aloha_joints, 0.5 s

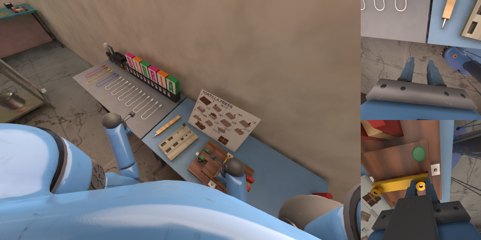R joints -9 -32 138 0 -107 130, 235 -193 125, 0 0 -100, -85 52 0, 25. L joints 29 -4 130 0 -112 114, 382 382 198, 21 11 -97, -58 -79 -22, 34. Torso joints 808. Base. Camera 99 11 870, 53 8 -84, 16 -99 0
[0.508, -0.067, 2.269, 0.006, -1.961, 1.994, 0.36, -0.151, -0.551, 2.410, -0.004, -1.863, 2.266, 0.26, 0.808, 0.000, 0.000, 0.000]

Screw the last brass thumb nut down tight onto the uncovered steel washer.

[0.508, -0.067, 2.269, 0.006, -1.961, 1.995, 0.36, -0.156, -0.549, 2.408, -0.009, -1.863, 2.950, 0.42, 0.808, 0.000, 0.000, 0.000]
